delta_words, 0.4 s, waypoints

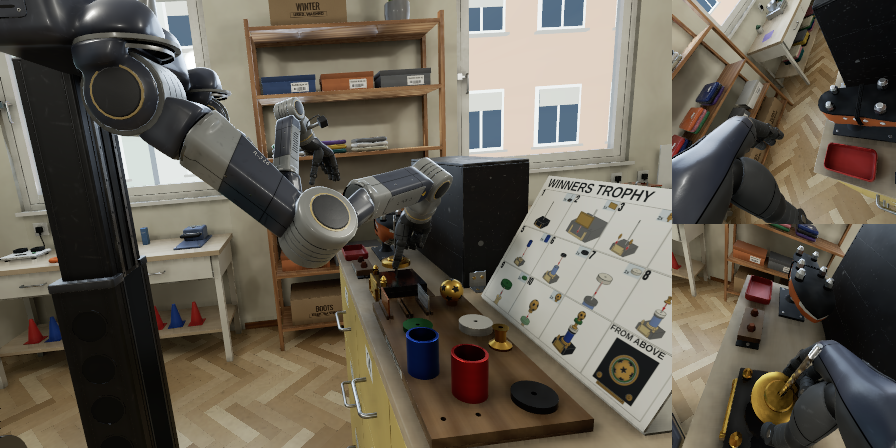R 126 272 863, -29 96 6, 21 0 98, 41, tips 15 9 124, 15 85 126, 6 45 63, -10 43 56, -22 42 51. L -43 101 1202, 0 100 0, -64 0 -77, 96, tips 15 12 123, 21 -106 124, 4 -106 125, -13 -107 122, -28 -104 102. Base. Camera 361, -1 20 98, 100 7 0

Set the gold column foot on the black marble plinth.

R down 34 near 1 tipaway 0 open 1t500498500i500502500m500500500r500500500l501499501 L right 0 tipaway 0 B500500500
